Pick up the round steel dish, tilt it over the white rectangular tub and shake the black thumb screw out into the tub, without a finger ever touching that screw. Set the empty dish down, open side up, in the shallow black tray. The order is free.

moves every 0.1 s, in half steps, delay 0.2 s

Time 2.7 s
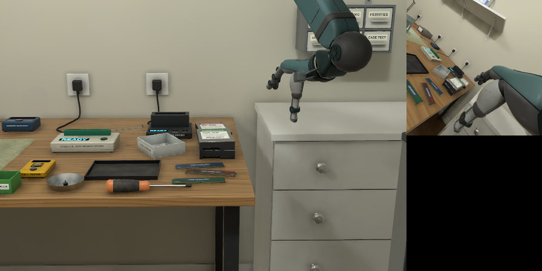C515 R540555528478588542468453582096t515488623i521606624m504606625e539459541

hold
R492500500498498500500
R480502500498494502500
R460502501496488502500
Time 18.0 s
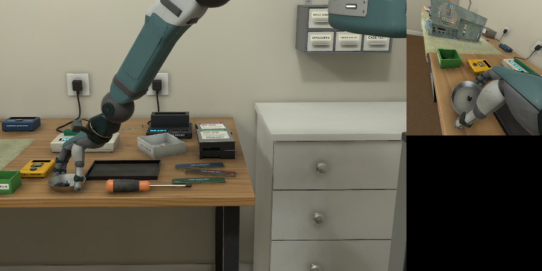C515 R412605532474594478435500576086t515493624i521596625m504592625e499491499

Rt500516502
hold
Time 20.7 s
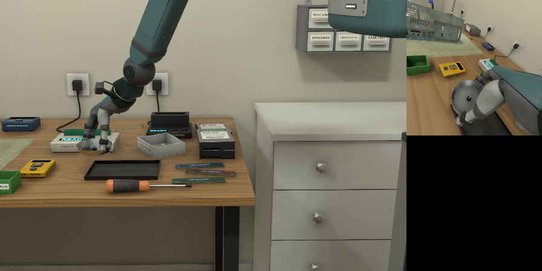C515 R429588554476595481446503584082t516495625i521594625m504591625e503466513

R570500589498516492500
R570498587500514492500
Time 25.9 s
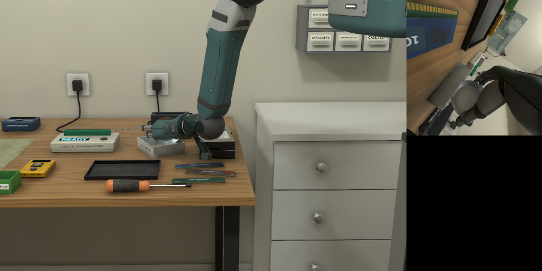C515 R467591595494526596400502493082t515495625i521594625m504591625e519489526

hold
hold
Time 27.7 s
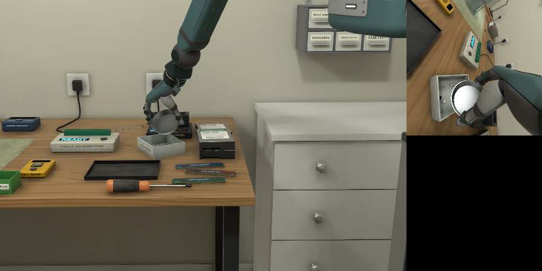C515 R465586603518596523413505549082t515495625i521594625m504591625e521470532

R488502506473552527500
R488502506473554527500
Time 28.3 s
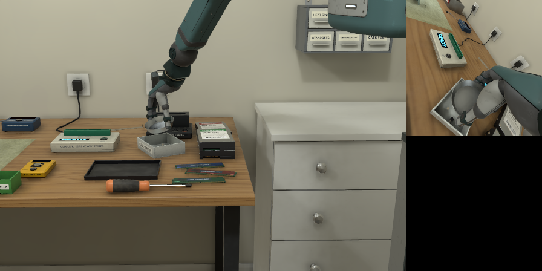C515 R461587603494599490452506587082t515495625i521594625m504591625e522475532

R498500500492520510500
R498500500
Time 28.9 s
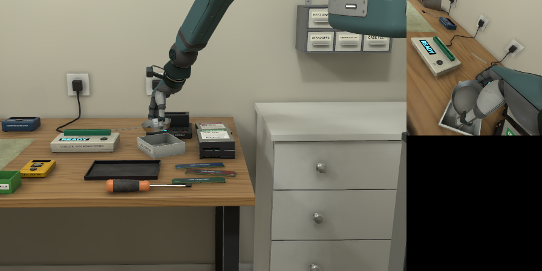C515 R459587604484598485465509593082t515495625i521594625m504591625e522477532

R496500490
R492500476500500502500
R485500456500502506500
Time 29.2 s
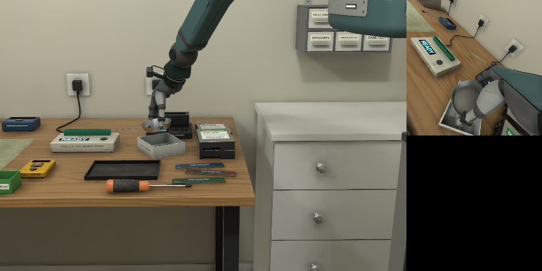C515 R459587603484598485465509593082t515495625i521594625m504591625e522476532

R479502438500502510500
R474504419500502512500t501514502i499491501
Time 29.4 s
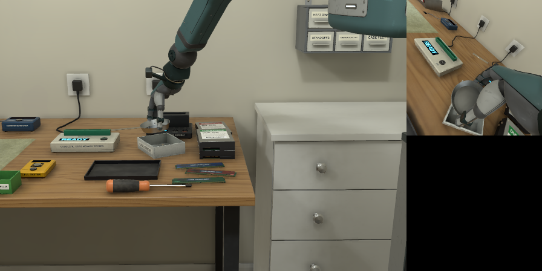C515 R458587599482597485466508594082t515495625i521594625m504591625e520473531

R470506411498500512500
R466508407498498512500
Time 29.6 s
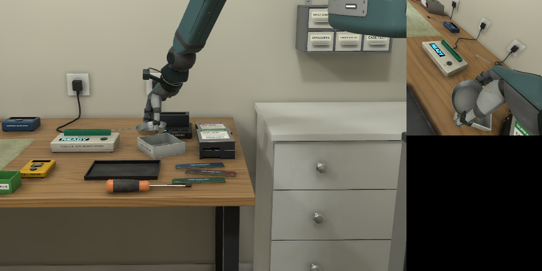C515 R455588591477596485466506594082t515495625i521594625m504591625e518469530

R466512407498496510500
R468514409498492506500
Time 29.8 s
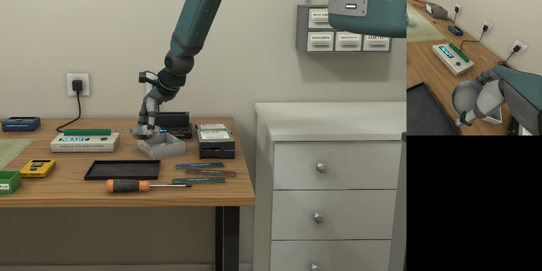C515 R452588581473595485465505594082t515495625i520594625m504591625e514466527

R470520413498490504500
R472520423500490502500
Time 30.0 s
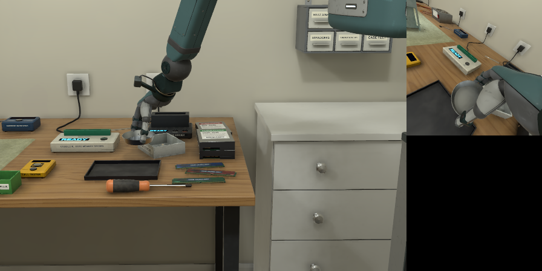C515 R448590572471594483463505593082t515495625i520594625m504591625e511465523

R475518435500490502500
R481514454500492500500
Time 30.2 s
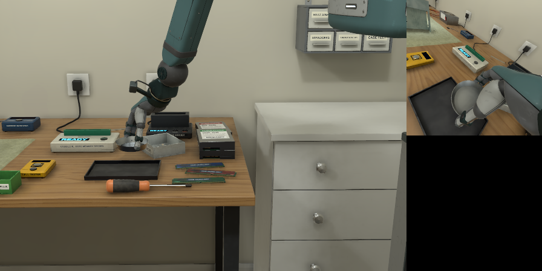C515 R445592564471594482459505591082t515495625i520594625m504591625e508466520

R489508470500494500500
R492504484
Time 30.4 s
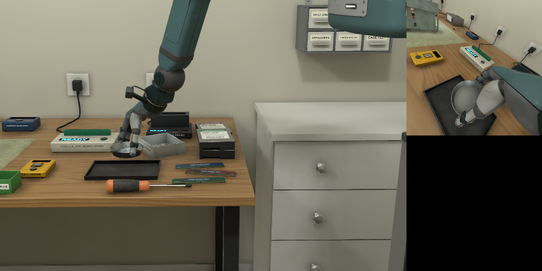C515 R443594559471594481457505590082t515495625i520594625m504591625e507466518

hold
hold
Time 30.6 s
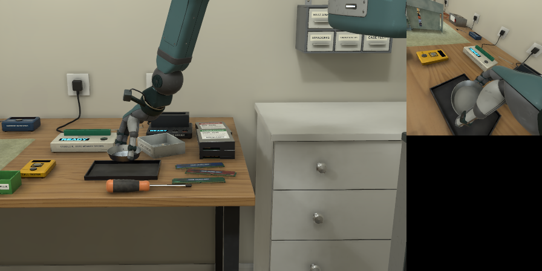C515 R443594557472594481455505589082t515495625i520594625m504591625e506467517

R500498500
hold
hold
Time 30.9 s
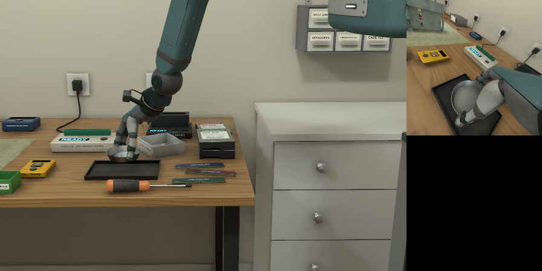C515 R442594557472594481455505589082t515495625i520594625m504591625e506467517

R500508500
R500518500
R500530500
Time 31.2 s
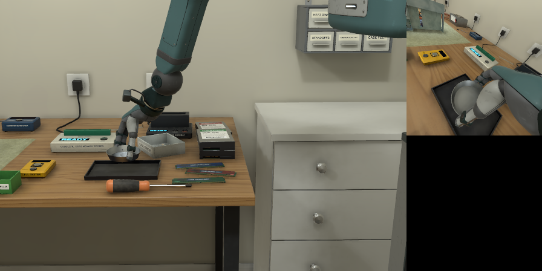C515 R442595557472594481455505589082t515495625i520594625m504591625e506467517

R500536502
R500534502
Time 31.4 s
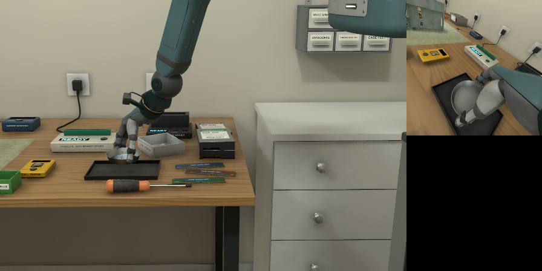C515 R442598557472594481455505589082t515495625i520594625m504591625e506470517

R500528500
R500518500
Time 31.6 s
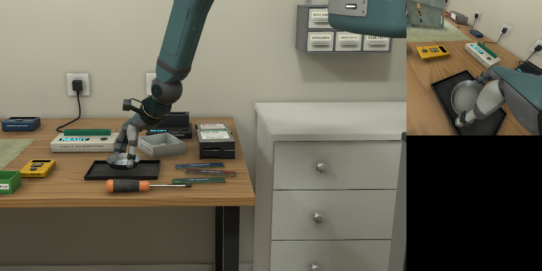C515 R442601557472594481455505589082t515495625i520594625m504591625e506474517

R500510500
hold
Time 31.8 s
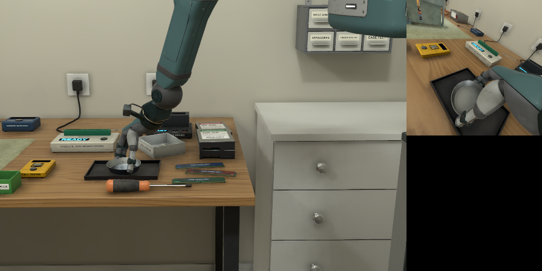C515 R442604557472594481455505589082t515495625i520594625m504591625e507477517

hold
hold
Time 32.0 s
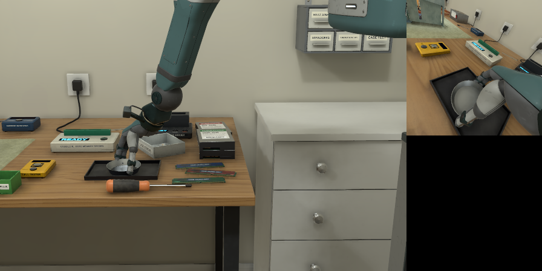C515 R442604557472594481455504589082t515495624i520594625m504590625e507477517

R500500500t500507501i500496500m500498500
Rt500501500i500500501m499500500
R500498500t500498500i500502500m500502500
Rt500496500i500504500m500505500
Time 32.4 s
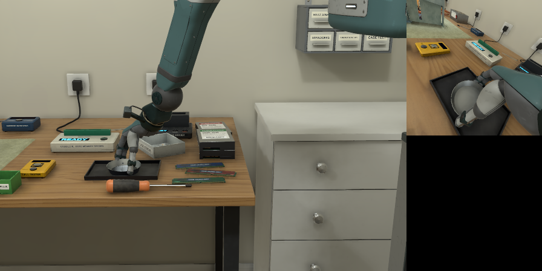C515 R442604557472594481455504589083t515494624i520594625m504590625e507477517

Rt500495499i500508499m500515500
Ri500508499m500514500
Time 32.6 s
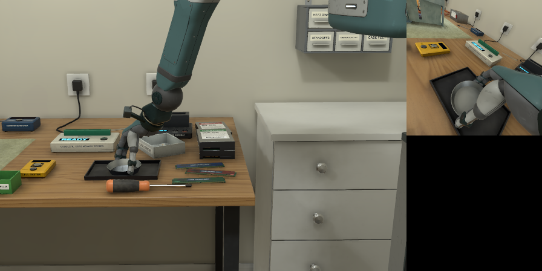C515 R442604557472594481455504589087t515492624i520596626m504592625e507477517

R500498500i500507499m500511500
R500496500
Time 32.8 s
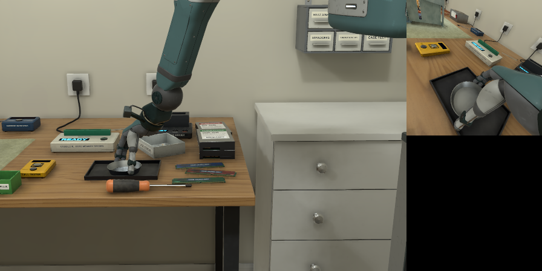C515 R442604557472594481455505589096t515489623i521601625m504600626e507477517

R500486500
R500476500
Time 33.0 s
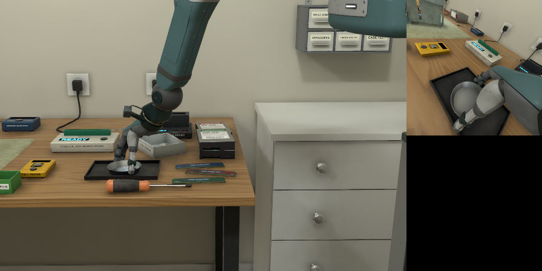C515 R442604557472594481455505589096t515488623i521605624m504606626e507476517

R502462498
R504446496i501500500m500499500
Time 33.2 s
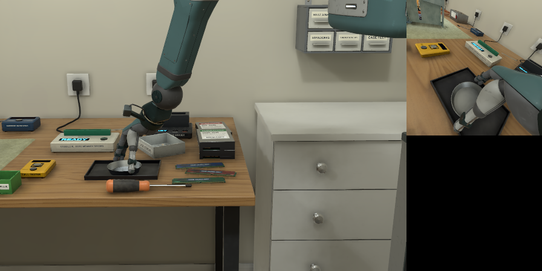C515 R442602557472594481455504589096t515488623i521606624m504607626e506474517

R510432492
R516422488
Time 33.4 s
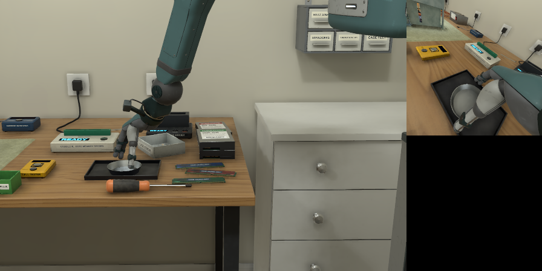C515 R443598557472594481455504589096t515488623i521606624m504607626e506468517

R520426484
R522434482
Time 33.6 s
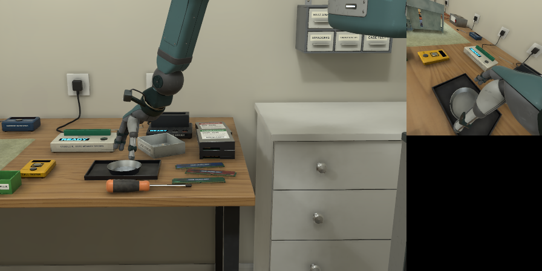C515 R444590556471594481455504589096t515488623i521606624m504606625e506459517

R518452486
R512470490
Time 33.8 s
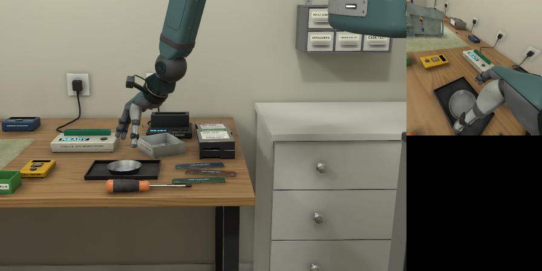C515 R446582555471594481455504589096t515488623i522606624m504606625e507451517

hold
R500496498
